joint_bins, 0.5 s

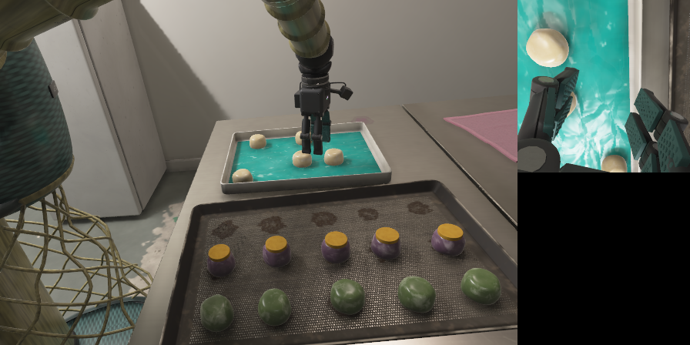R joints 110 33 50 97 105 61 -82, 772 -160 108, -1 0 -100, -68 -73 1, 65. Torso joints 690. Base. Camera 407 -894 496, 23 84 -49, 94 -32 -11

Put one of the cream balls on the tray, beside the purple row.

110 101 139 81 140 134 111 147 128 128 128 128
